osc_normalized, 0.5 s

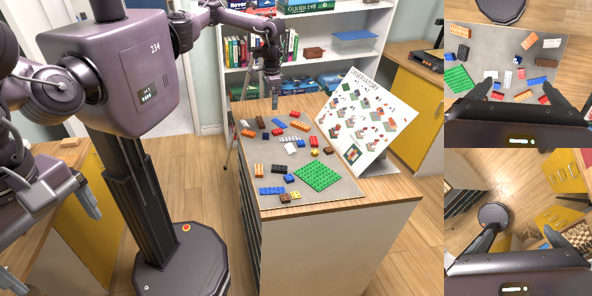R 283 -417 1248, 0 0 -100, 0 -100 0, 110. L 315 480 1023, 2 -1 -100, -55 84 -2, 110. Base. Camera 595 -483 1557, -39 68 -62, 90 44 -8

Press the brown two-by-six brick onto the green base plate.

[0.000, 0.000, 0.000, 0.000, 0.000, 0.000, -1.00, -0.005, 0.002, -0.037, 0.017, 0.029, -0.014, -1.00, 0.000, 0.000, 0.000]
